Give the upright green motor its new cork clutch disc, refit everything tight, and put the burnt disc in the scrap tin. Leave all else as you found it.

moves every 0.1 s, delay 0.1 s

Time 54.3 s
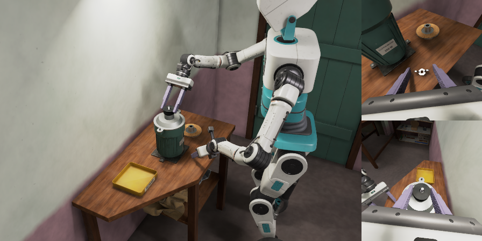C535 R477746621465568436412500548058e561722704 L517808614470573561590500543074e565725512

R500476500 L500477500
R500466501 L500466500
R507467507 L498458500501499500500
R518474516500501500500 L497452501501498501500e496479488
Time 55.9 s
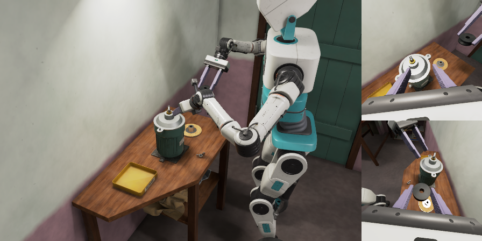C535 R526745665456568441420500560058e614720748 L488744617463568563586500551074e551704509

R521543519500503499500 L469515512
R514548513500503499500 L480520514501499501500
R509551509501503500500 L489521513
R505552505501503500500 L493519511
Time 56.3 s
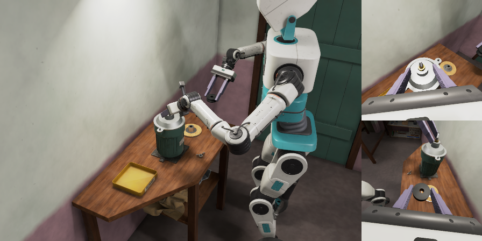C535 R533763671454568443422500563058e626717750 L479750622462567564585499552074e547708515

R501553502500503500500 L496512508
R500553501500503500500
R500552501500503500500 L500501500
R500549501500503500500
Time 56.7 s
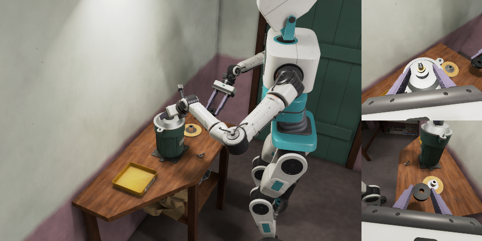C535 R533787672452568445425500566058e631725745 L477754624461567564585500552074e545711519

R500544500
R500536500
R500526501
R500516501
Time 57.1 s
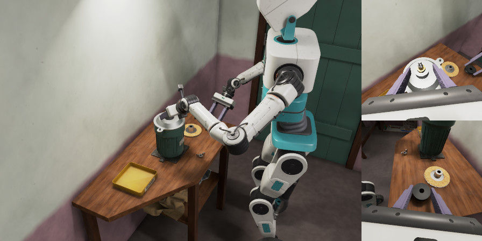C535 R533805672450568446426500568058e631732738 L477754624461567564585500552074e545711519

R501508500
hold
R500500500
hold
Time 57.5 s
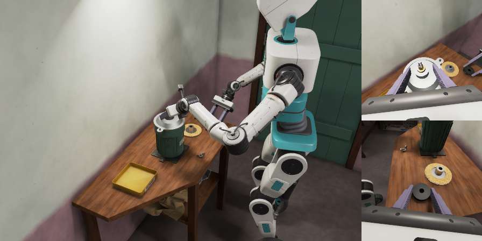C535 R533809672450568446426500568058e630734737 L477754624461567564585500552074e545711519

hold
R500501500500501500518 L500500500500500500460
L500500500500500500460
L500500500500500500460
